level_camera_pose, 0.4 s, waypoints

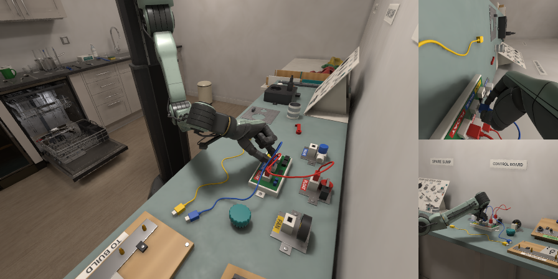R 175 390 467, 65 61 -46, 59 -1 81, 5, tips 20 39 148, 21 71 149, 8 54 75, -14 52 68. Base. Camera 459, -3 56 83, 100 6 0
R544597367565561454559499581005t500500500i500500500m500500500r500500500 B500500500

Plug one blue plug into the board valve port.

R543601366565561456559496581000t506532487i507467484
